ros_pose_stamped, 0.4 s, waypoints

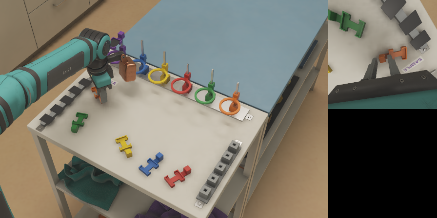R 542 271 29, 0 0 -100, 20 98 0, 29. Camera 101 -671 1089, 40 54 -74, 80 -60 -1
pose: {position: {x: 0.5423, y: 0.2714, z: 0.0293}, orientation: {x: -0.102, y: -0.995, z: 0.000, w: 0.002}}
gripper: {position: 0.0292}

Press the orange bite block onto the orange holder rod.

pose: {position: {x: 0.5424, y: 0.2712, z: 0.0245}, orientation: {x: -0.102, y: -0.995, z: -0.001, w: 0.002}}
gripper: {position: 0.0002}
